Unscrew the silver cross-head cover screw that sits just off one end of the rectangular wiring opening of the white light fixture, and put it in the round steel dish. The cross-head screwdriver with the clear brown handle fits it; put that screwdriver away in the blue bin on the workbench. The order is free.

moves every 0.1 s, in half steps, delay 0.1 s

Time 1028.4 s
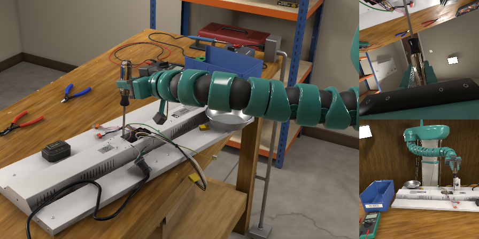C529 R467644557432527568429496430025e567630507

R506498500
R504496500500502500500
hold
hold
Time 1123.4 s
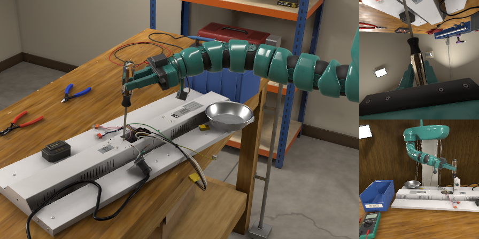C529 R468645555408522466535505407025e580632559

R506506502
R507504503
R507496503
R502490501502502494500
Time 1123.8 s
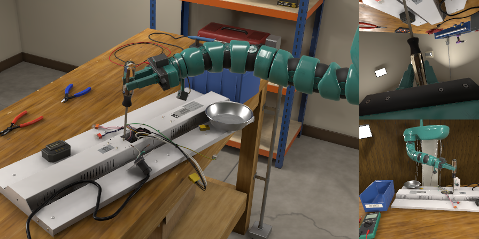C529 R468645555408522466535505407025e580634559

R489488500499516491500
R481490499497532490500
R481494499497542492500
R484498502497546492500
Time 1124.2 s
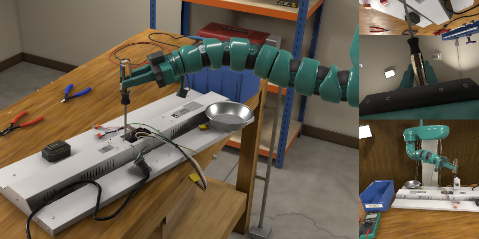C529 R466643556406528480521502402025e580633556

R488498504497546492500
R491498505498550495500
R498500506499556497500
R503500503502560501500e475510395
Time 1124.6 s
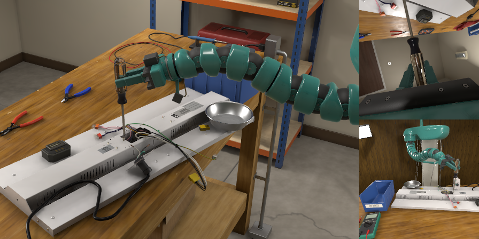C529 R463643557406533512488500401025e576638540

R508498501503560503500
R515498500501560507500e478490399
R520496497502560512500e474478399
R523496496503554514500e478468411
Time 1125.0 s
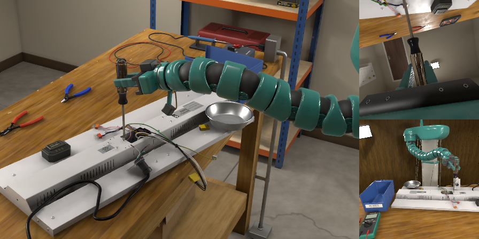C529 R465643558419530550448499415025e571638519

R526496495501546513500
R520496497501528509500
hold
R506500500500504500500
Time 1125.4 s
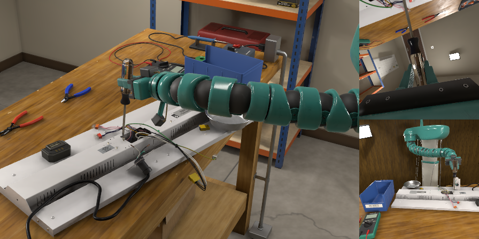C529 R468643557432523570428495431025e567631505

hold
hold
hold
R503500497
R503504497501500503500
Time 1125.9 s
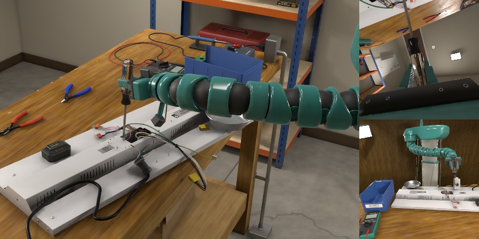C529 R468643557433523570427496432025e567630504

R503510499
R503512499502498501500
R500508500501494498500
R496508500500488496500
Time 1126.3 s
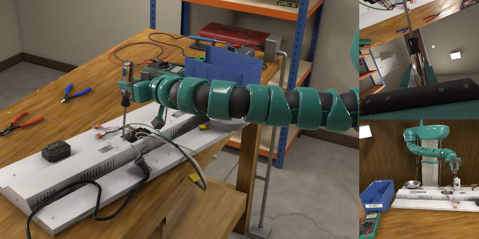C529 R468645557432522570427495431025e567632505

R490508503499482491500
R490508503499476491500
R490510503499474491500
R490510503501472492500
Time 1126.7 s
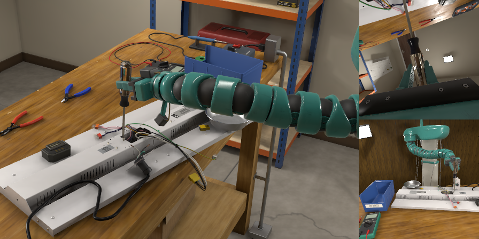C529 R466645557425525561436498423025e569637509

R490510503501472492500
R492510503500474494500
R494510504500476494500
R495510502501476496500
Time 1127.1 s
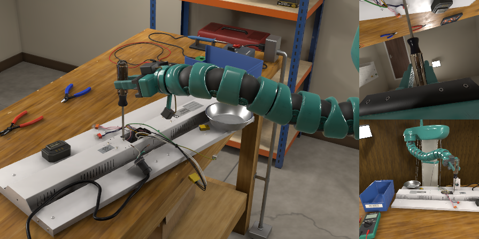C529 R464645557416529546452499412025e572640519

R497508501501478496500
R497510501501480496500
R497510501501480496500e509500536
R499510502501480496500
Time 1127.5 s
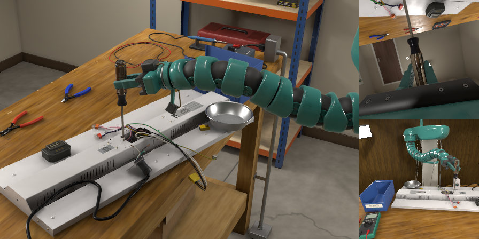C529 R463645557410530532466499406025e574640528

R500510500501482496500
R500510500501482498500
R502510501501482498500
R503508499503482499500
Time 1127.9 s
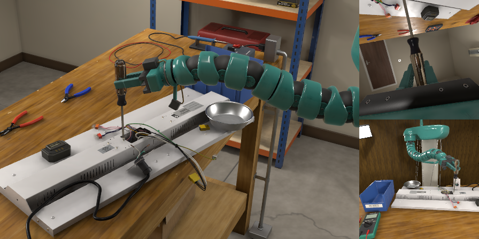C529 R463645557407531520479499402025e576639535

R501508496503482497500
R503508497503482497500
R503508497503482499500
R505510498501482498500
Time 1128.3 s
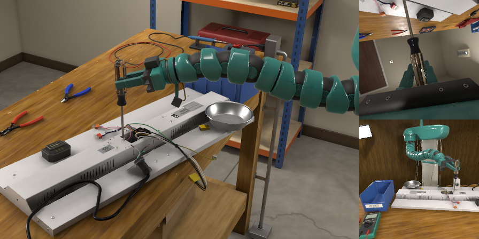C529 R463644557405529508491499400025e579635543

R506510500501482496500
R507510499503482497500
R508510497503480499500
R507510494504480500500
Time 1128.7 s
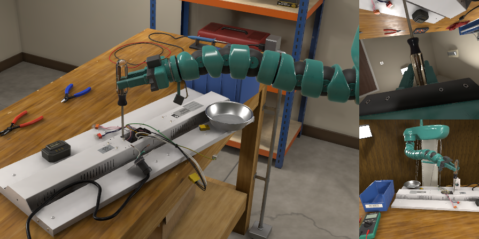C529 R464644557404528496504499400025e580633550

R509510495504478501500
R509510493506478502500
R511510494506476502500
R511510494506474502500
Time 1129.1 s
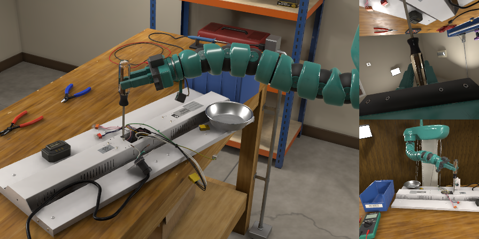C529 R466644556405524482519501402025e580636554

R511512494506476502500
R511510494506482502500
R506508496504490500500
hold
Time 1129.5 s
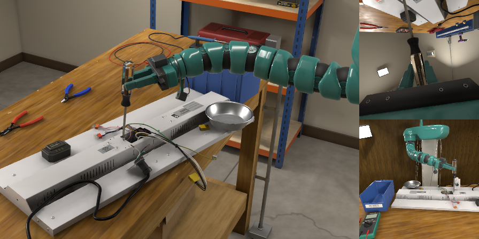C529 R468644555408521467534504406025e580633559

hold
hold
R504506500
R508502501
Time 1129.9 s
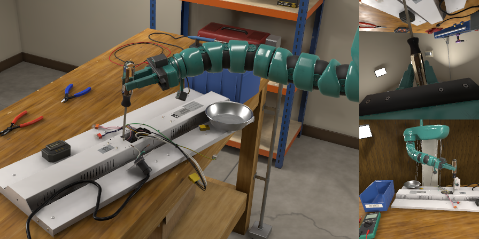C529 R468645555408521466536505407025e580632559

R507496503
R502488501501502496500
R489488500499516493500
R480492501497532490500
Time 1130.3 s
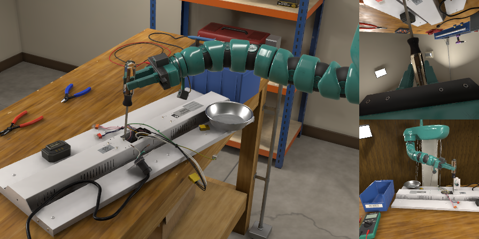C529 R468644556408522467535505407025e580633560

R481494499497542490500
R486498503497546492500
R488496504496546494500
R490496504498548495500
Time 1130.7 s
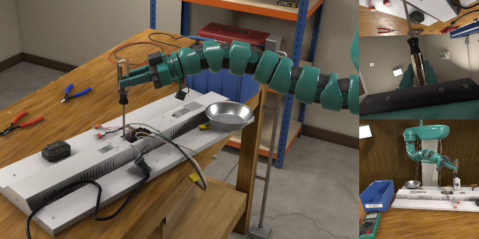C529 R464644556405529491510501400025e579637548

R496502505500554496500
R503500503503558499500e478508400
R509498499503560503500
R515496500501558507500e478494400
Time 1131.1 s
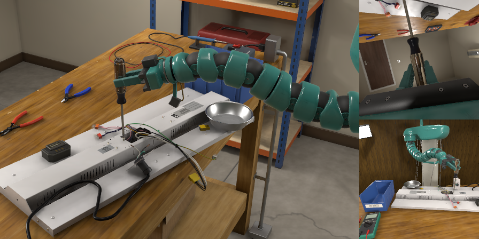C529 R463643558409532525473501404025e574639530

R520496497503558510500e478482400
R522496498501554513500e476468410
R524498495501548513500e477456424
R521494496502534512500
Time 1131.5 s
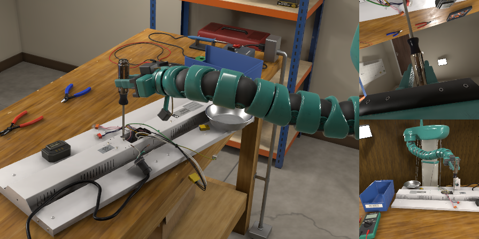C529 R466644558424526559438498421025e569636510

R513496494
hold
hold
hold
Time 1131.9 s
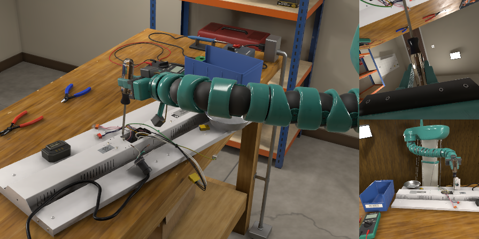C529 R468643557432522570427495431025e567631504

hold
hold
R504502500
R504506500
R503510499
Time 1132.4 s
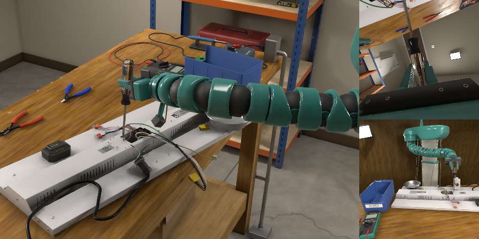C529 R468644557432522570427495431025e567632504

R503512499
R501510498499496497500
R496508500500488496500
R491510501499480491500
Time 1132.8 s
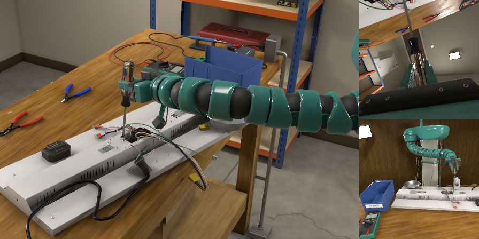C529 R468645557431522569429496430025e567633505

R488510502497476490500
R488510502500474489500
R489510500501472492500
R491510501501472492500
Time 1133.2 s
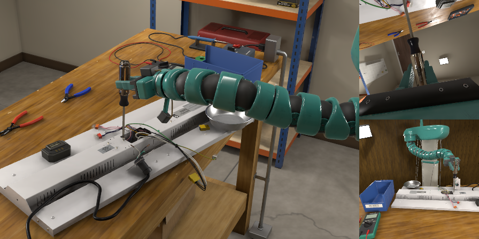C529 R466644557421527556442499419025e570638511

R491510501500474494500
R493510501500476494500
R496510500501476496500
R497510501501476496500
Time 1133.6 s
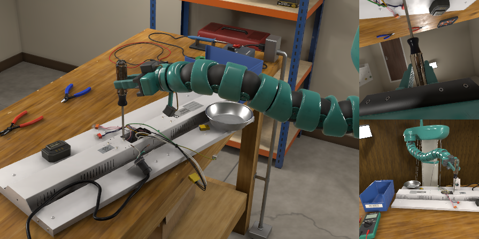C529 R464645558414530540457499410025e572640521

R497510501501478498500
R497510501501480496500
R497510501501482496500
R498510499501482498500e506500533
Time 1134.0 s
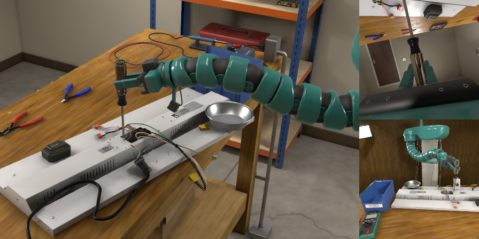C529 R463645557409531527472499404025e574640530

R500510500503482499500e509502532
R501510498503482499500e512496535
R501510498503482499500
R501508498503482499500
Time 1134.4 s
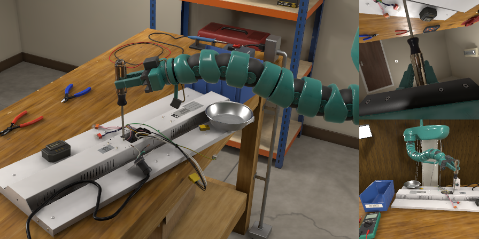C529 R463645557406531515484499401025e576639537

R503508497503482499500
R503508497503482499500
R503510497503482499500
R505510498503482497500
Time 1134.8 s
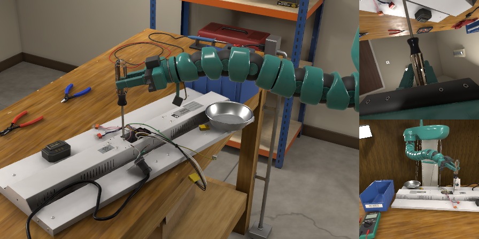C529 R463644557404529503496499400025e579635545

R507510499503482499500
R508510497503480499500
R509510495504480500500
R509510493504480500500
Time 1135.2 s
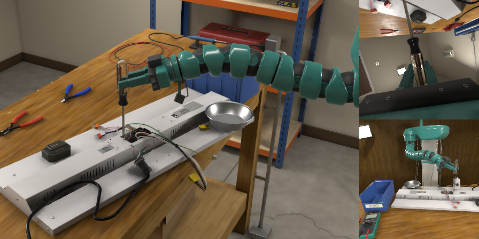C529 R464644557404527490510499400025e580634551

R509510493506478500500
R511510494506474502500
R511510494506474502500
R511512494506478502500
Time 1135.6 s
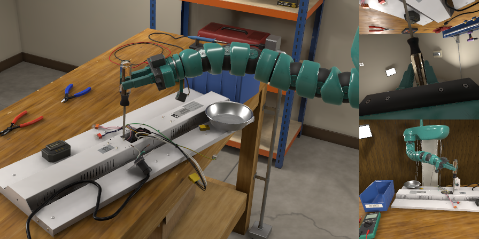C529 R466644556406523475526502403025e580636556

R511510494506482502500
hold
R501508496503496497500
hold
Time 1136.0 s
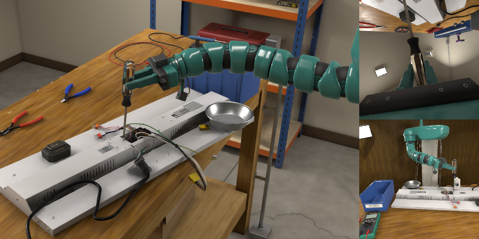C529 R468644555408520466535505407025e580633559

hold
R504506500
R508504501
R507496503
